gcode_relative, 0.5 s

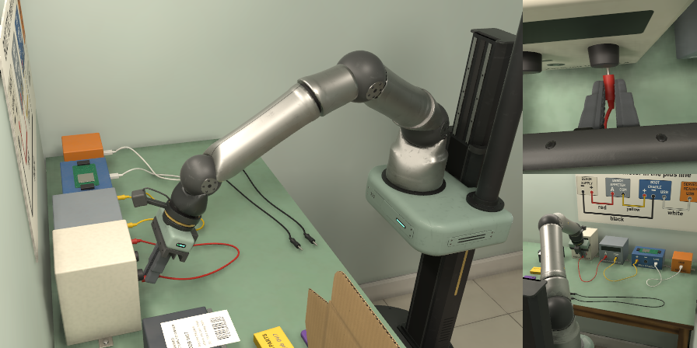R 760 206 52, 45 0 -89, 0 -100 0, 10. Base. Camera 874 1077 743, -31 -82 -48, -94 33 4

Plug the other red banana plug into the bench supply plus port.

G91 G1 X12.9 Y0.8 Z-0.7 A0.0 B0.0 C0.0 S0.0
